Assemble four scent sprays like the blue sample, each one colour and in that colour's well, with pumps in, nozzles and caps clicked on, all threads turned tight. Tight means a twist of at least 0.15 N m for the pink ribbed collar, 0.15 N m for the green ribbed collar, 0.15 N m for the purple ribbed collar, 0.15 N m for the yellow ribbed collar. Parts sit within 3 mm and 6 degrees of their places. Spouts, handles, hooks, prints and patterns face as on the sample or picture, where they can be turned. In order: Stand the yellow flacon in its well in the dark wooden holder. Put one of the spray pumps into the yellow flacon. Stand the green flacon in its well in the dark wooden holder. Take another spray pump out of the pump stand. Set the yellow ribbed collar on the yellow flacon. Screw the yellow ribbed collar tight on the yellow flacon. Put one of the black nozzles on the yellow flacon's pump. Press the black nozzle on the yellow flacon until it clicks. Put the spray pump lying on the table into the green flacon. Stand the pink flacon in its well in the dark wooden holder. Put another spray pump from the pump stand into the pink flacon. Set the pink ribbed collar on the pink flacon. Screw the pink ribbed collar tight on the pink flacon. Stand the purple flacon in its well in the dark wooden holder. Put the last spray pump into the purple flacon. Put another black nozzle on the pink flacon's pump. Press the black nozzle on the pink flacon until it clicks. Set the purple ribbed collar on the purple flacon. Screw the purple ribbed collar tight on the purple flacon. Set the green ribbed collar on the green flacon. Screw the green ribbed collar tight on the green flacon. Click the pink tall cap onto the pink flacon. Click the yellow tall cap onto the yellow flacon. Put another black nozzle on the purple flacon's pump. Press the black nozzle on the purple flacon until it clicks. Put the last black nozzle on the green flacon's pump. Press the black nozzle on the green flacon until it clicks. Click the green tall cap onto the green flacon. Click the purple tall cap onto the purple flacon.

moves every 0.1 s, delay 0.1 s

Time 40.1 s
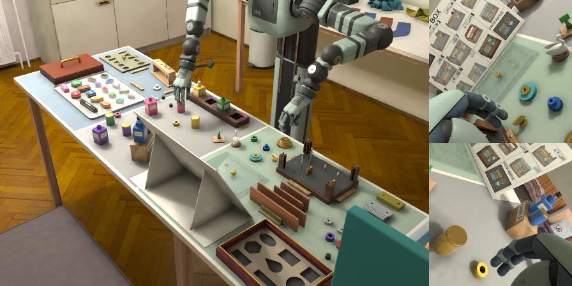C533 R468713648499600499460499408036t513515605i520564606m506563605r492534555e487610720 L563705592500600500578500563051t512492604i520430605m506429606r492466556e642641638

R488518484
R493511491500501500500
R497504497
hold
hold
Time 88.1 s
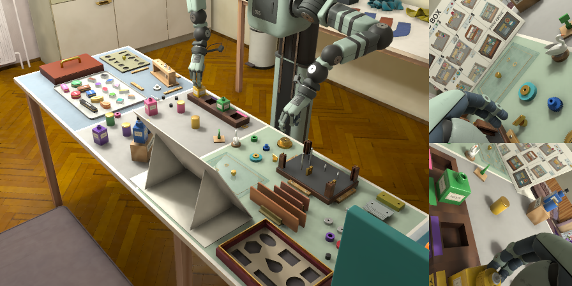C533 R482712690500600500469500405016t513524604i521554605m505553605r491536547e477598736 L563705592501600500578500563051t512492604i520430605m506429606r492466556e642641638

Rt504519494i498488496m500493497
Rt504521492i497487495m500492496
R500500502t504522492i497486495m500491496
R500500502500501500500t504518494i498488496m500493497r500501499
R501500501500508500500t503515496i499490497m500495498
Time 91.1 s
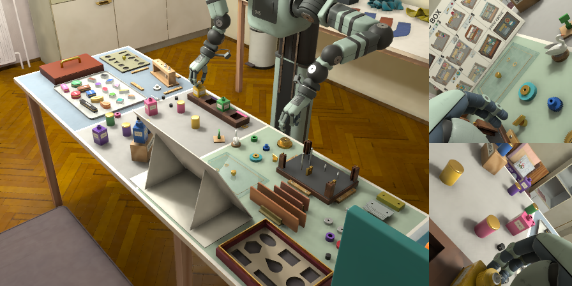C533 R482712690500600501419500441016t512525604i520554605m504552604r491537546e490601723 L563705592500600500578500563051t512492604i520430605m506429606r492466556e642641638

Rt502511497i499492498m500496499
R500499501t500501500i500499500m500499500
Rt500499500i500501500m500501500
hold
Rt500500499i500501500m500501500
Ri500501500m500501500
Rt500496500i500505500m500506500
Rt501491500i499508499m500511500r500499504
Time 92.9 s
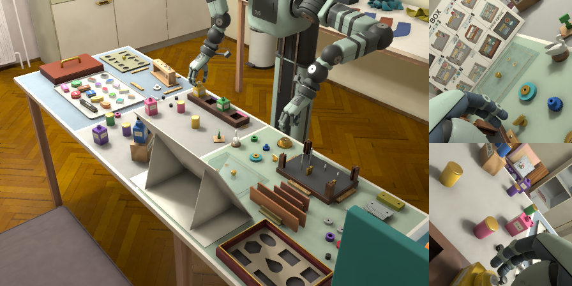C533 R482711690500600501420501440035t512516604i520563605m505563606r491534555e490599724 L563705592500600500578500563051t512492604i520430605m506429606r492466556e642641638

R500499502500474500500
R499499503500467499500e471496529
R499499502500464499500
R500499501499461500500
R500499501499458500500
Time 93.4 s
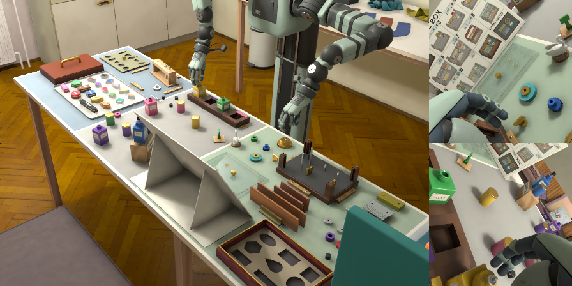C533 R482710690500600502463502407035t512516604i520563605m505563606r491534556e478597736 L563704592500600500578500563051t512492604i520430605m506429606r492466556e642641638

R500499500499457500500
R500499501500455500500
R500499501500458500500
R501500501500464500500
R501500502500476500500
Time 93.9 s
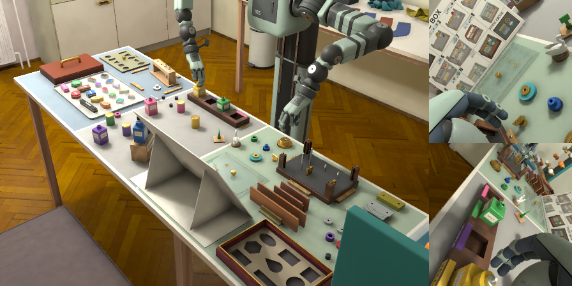C533 R482710690500600501540501408035t512516604i520563605m505563606r491534556e470601745 L563705592500600500578500563051t512492604i520430605m506429606r492466556e642641638

R501499502500490499500
hold
R500500502500500500500
Rm500499500
R500502500t500504500i500496500m500495500
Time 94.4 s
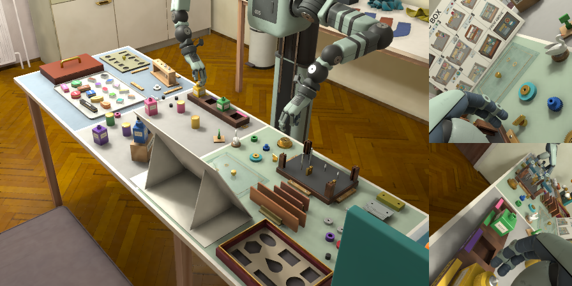C533 R482710690500600501554501416035t512516604i520563605m505563606r491534556e469602744 L563705592500600500578500563051t512492604i520430605m506429606r492466556e642641638

R500506500499500500500t500505500i500495500m500494500
R500506500498500500500t500505500i500495500m500494500
R499503501t500504500i500495500m500494500
Rt500504500i500495500m500494500
Rt500504500i500495500m500494500
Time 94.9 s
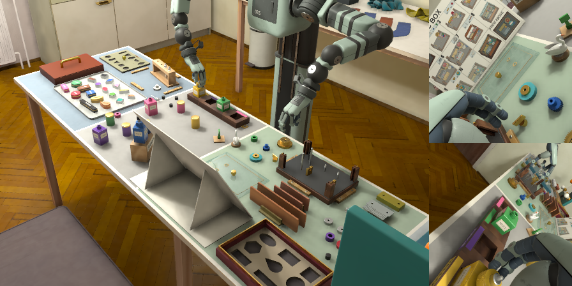C533 R482712689500600500554499416022t512521605i520556605m505555606r491534556e469604744 L563705592500600500578500563051t512492604i520430605m506429606r492466556e642641638

Rt500499500i500494500
Rt501506498i500497499m500497498r500500499
Rt502516495i499494497m500493496r500500498
Rt503526491i498491496m500491495r500500497
Ri498490496m499490495
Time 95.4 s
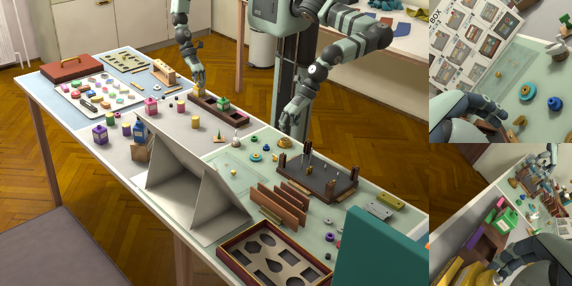C533 R482713690500600500554499416017t513523604i520553605m505552605r491534554e468604744 L563705592500600500578500563051t512492604i520430605m506429606r492466556e642641638

Ri498489497m499489495r500500498
Rr500500498
Rt502522492i498488496r500500498
Rr500500498
hold
R500499501500506500500r500501498
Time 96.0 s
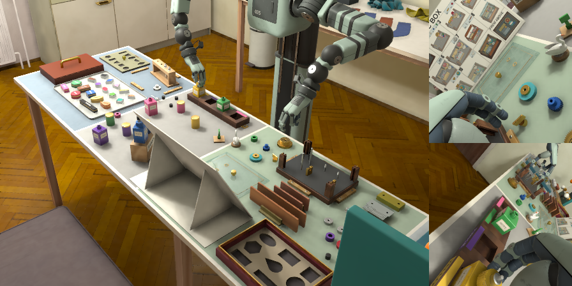C533 R482713690500600500554499416016t513524604i520554605m505552605r491534551e468604744 L563705592500600500578500563051t512492604i520430605m506429606r492466556e642641638

R500499501500518500500
R500499502500519500500
R501499502500510500500r500501498
R500499501
hold
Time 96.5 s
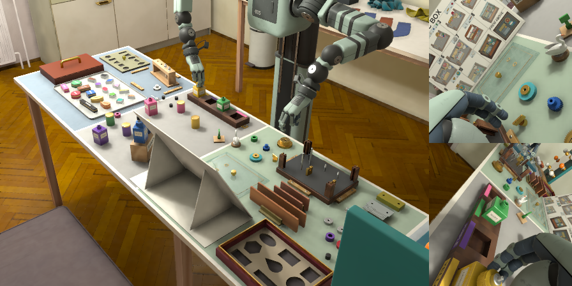C533 R482712690500600500535500406016t512524604i520553605m505552605r491535549e468603745 L563705592500600500578500563051t512492604i520430605m506429606r492466556e642641638

hold
hold
R501499501500519500500
R501499501500535500500e503497499
R501499502499526500500
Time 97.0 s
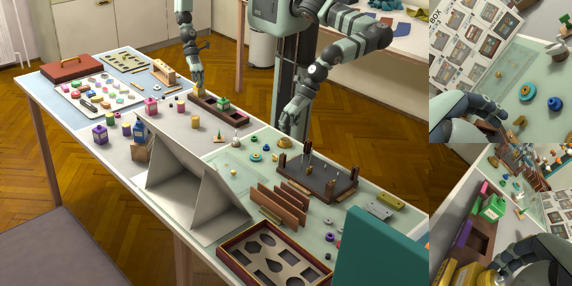C533 R482713689500600500523500403016t512524604i520553605m505552605r491535547e469602745 L563705592501600500578500563051t512492604i520430605m506429606r492466556e642641638

R500499502
hold
R499500501500500500500
hold
hold
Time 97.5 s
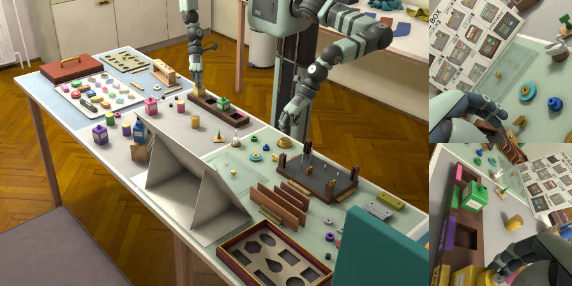C533 R482712689500600499501499400016t512524604i520553605m505552605r491535547e469602745 L563705592500600500578500563051t512492604i520430605m506429606r492466556e642642638

R501499501500515500500
R501500501501529500500
R501499501500521500500
hold
hold
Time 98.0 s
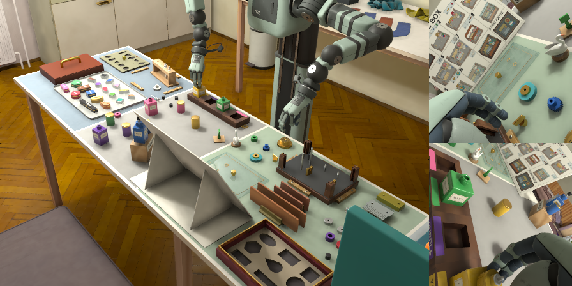C533 R482712689500600500474500403016t511524604i520553605m505552605r491535547e473601741 L563705592500600500578500563051t512492604i520430605m506429606r492466556e642642638

hold
hold
hold
R501500501500512500500
R500500501500522500500
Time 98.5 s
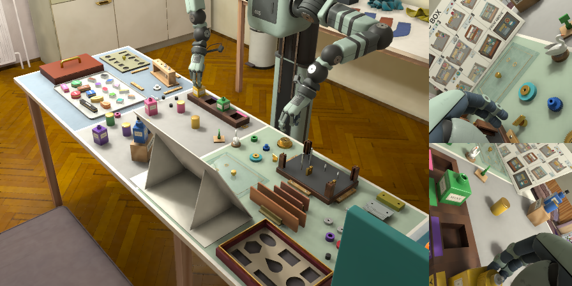C533 R482712690500600500473500404016t511524604i520553605m505552605r491535547e473601741 L563705592500600500578500563051t512492604i520430605m506429606r492466556e642642638

R500499501500516500500
hold
hold
hold
hold
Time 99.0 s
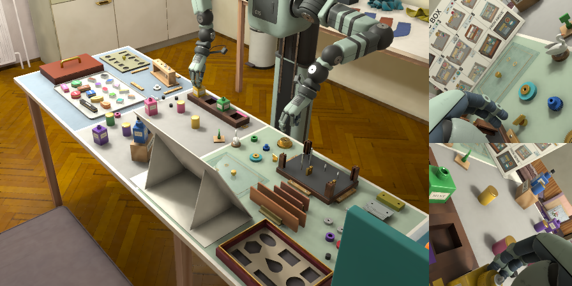C533 R482712689500600500454500411016t510524604i520553605m505552605r491535547e477600735 L563705592500600500578500563051t512492604i520430605m506429606r492466556e642642638

Rt506522492r500501499
R501500501500502500500
R501500501500512500500
R500500501500520500500
R500499501500515501500t507523492
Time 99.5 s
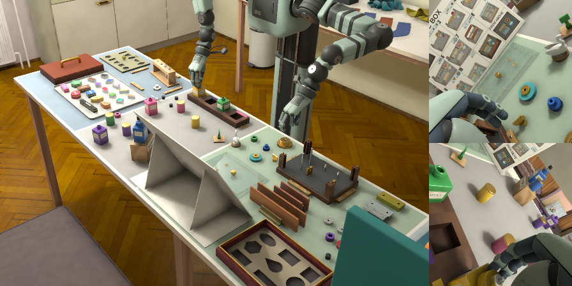C533 R482713690501600500447500415016t510524604i520553605m505552605r491536546e479600733 L563705592500600500578500563051t512492604i520430605m506429606r492466556e642642638

hold
R500499501500502500500
hold
hold
R500500501500511500500t509523491
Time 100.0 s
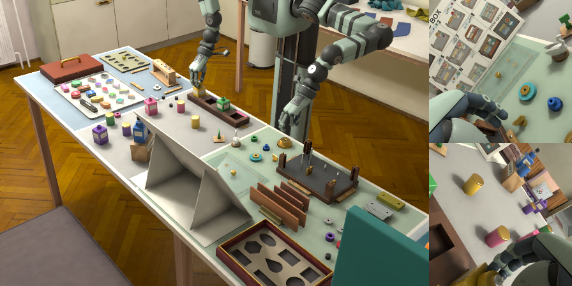C533 R482713689500600500436500423016t509524604i520552605m505552605r491536546e483600729 L563705592501600500578500563051t512492604i520430605m506429606r492466556e642641638

R500500502500521500500
R500499501500516500500
hold
hold
R500500502t511523491
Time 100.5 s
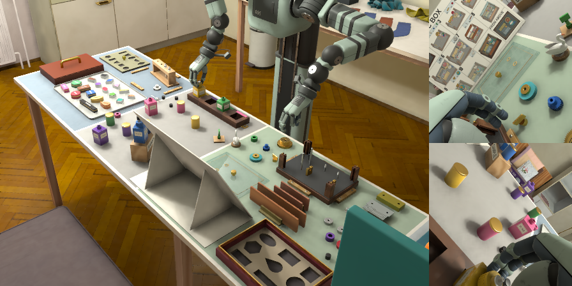C533 R482713689500600500422500437016t509524604i520552605m505553605r491536546e488601724 L563705592500600500578500563051t512492604i520430605m506429606r492466556e642642638

hold
R500499501500502500500
R500499501500506500500
R500499501500509500500
R500499502500507500500
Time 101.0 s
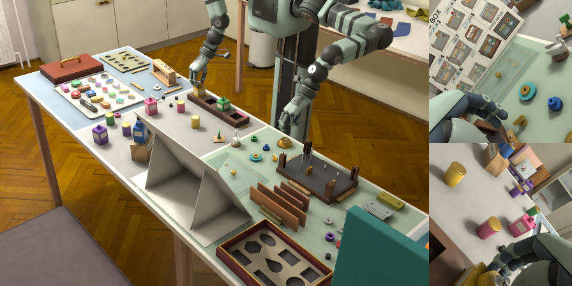C533 R482713689500600500420500440016t510524604i520552605m505553605r491536546e489601723 L563705592500600500578500563051t512492604i520430605m506429606r492466556e642641638

hold
Rt511524491
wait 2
R500500501
R499500502
Rt512524491i498489496
hold
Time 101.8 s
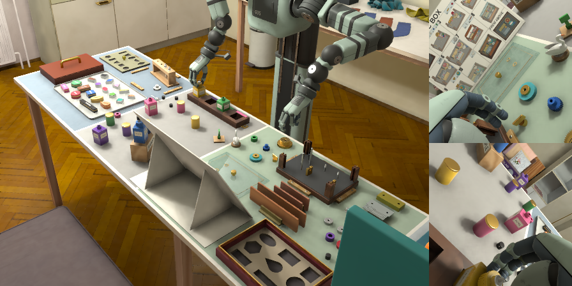C533 R482713690500600500417500445016t510524604i520552605m505553605r491536546e490602722 L563705592500600500578500563051t512492604i520430605m506429606r492466556e642641638

hold
R500499502500506500500
R500499502500510500500e500506496
R500499501500507500500
hold
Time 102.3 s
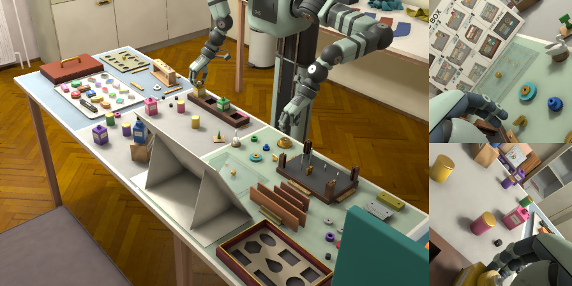C533 R482712690500600500413500450016t512524604i520552605m505553605r491536546e490603722 L563705592500600500578500563051t512492604i520430605m506429606r492466556e642641638

Rt504522491i498491497m500487494
Rt493512496m500490496
Rt492502500i500498500m500494498
R502500502
Rt493503499i500497499m500494498
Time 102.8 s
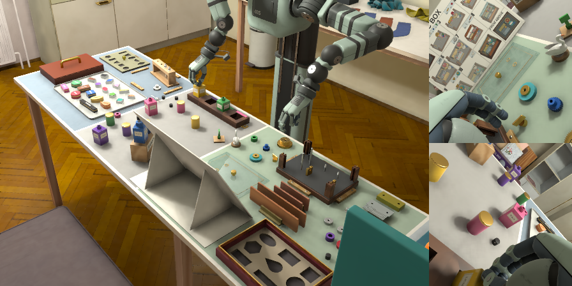C533 R482712689500600500412500453000t522539600i518546603m505547603r491536546e490603722 L563705592501600500578500563051t512492604i520430605m506429606r492466556e642641638

Rt493502500i500497500
Rm500495498
R502499503t493501500
R502497503m500494498
R502493503
R502488503t493502500
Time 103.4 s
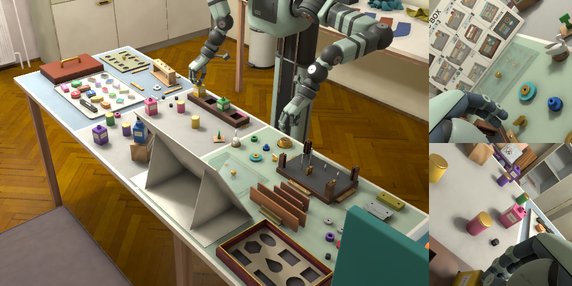C533 R482711689500600500412500453000t521538601i519546604m506546605r491536546e490602722 L563705592501600500578500563051t512492604i520430605m506429606r492466556e642641638

R502486503
R502487503t495502500m499495498
R501491502i500496499m499499499r500500501
R500494501t497492503i501504501m500509503r500498507
R500497500t497488503i501508501m500512503
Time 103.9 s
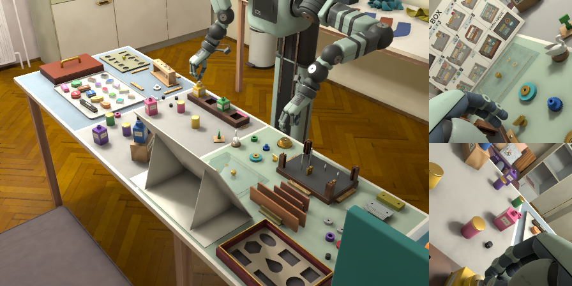C533 R482705690500600500412500453000t515537602i519546605m505542603r491536547e491597725 L563704592500600500578500563051t512492604i520430605m506429606r492466556e642641638

Rt498486502i501511501m500514502
R500499501t499487500i500512500m500512500r500499504
Rt500488500i500511500m500512500
Rt500491500i500508500
hold
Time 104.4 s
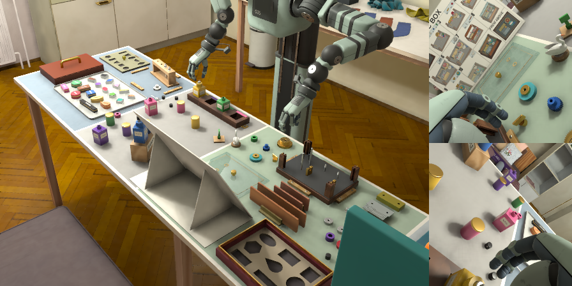C533 R482705690500600500412500453031t513518605i520561605m505561605r491533555e491596725 L563705592500600500578500563051t512492604i520430605m506429606r492466556e642641638

hold
hold
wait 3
R498496503 L495498503500501500500
R496492507 L487498504500503500500t500497500i500502500m500502500
R490490515 L476497507500505500500t500494500i500506500m500506500
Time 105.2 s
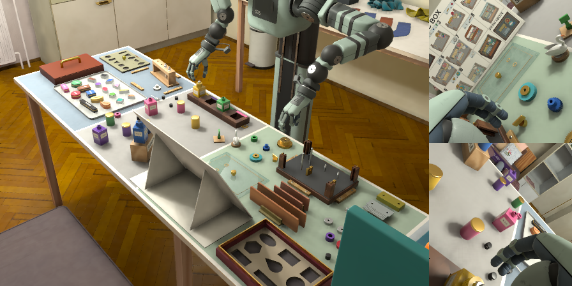C533 R482704690500600500412500452037t513515605i520564605m505564605r491533555e490596726 L562704592500600500578500562051t512492604i520430605m506429606r492466556e641640638

R482490523 L466496510500506500500t500491500i500509500m500509499
R473492530 L456495512499508500500t500490500i500505500m500505499
R466494536e470494539 L450495514499510500500t500496500i500505500m500505500
R463495538e467497547 L449496516500510500500t500497500i500504500m500504500
R462496539 L449496517500510501500t500501500i500501500m499500500
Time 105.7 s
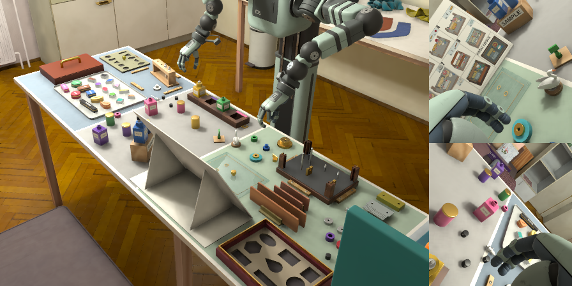C533 R470700703500600500412500452037t513515605i520564605m505564605r491533555e481591740 L542703597501600500586499551033t512483604i520437605m506437605r492466556e624623628

R463496540 L450496518500511501500t501494499i500502499m500502499r500500499
R465496541 L451497520500511501500t500500501i500501500m500501500r499500500
R467496543500500501500 L451498522500510501500t500499500i500501500m500501500r499500500e453496497
R469497546 L452498524500511500500t500492499i499504500m500504500r500500499e453499500
R471499547 L453499526500511500500t500499500i500500501m500500501r501500500e454500503
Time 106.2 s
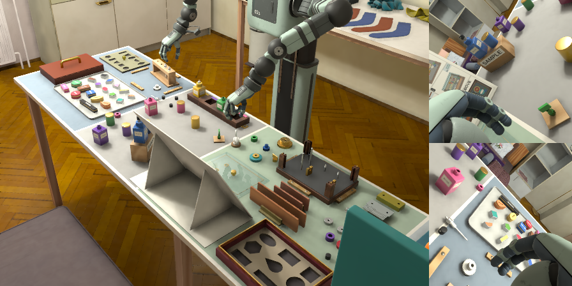C533 R450698725500600500412500453037t513515605i520564605m505564605r491533555e467591773 L514702607500600500595500533028t513481605i520441605m505440605r491466555e597616624

R472500547 L454500528499511501500t500496499i500501500m500501500
R471501546 L457501530499511501500t500504500i500499500r500500501
R470503545 L459502532500511500500
R469505543 L461502535500511500500t500503501
R468506542e508509524 L463502537500511500500
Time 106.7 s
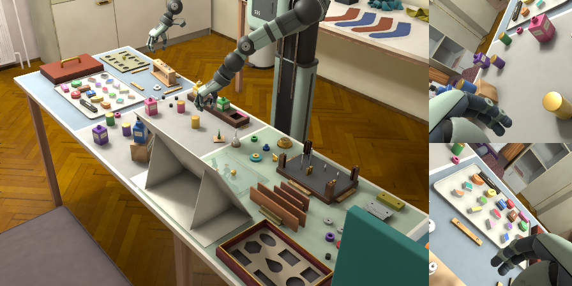C533 R434699750500600500412500452037t513515605i520564605m505564605r491533555e470598808 L489703624500600500599500512025t513479604i520442605m505442605r492466556e573616627

R468506542e504499506 L466502539500511501500
R469507541e499493492 L468502541500511501500
R472506537e494495486 L471502542500511500500
R476505531e492500487 L472501544500510500500
R484503522e494504494 L474501546500510501500
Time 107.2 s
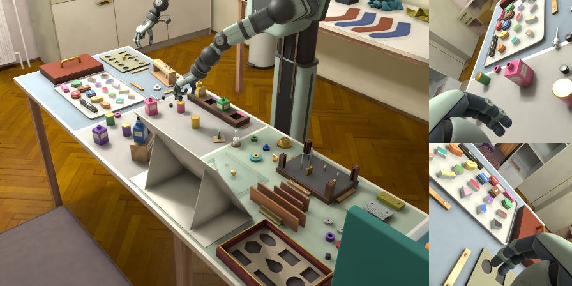C533 R416703772501600500412500452037t513515605i520564605m505564605r491533555e472599811 L470705646501600500600499490026t513480605i520441605m505442605r491466556e554618636

R491502513 L476503546500510501500
R497500506 L478506546500510500500
L480510546500510500500e475516525
L482516544500510501500
L483521541500509501500
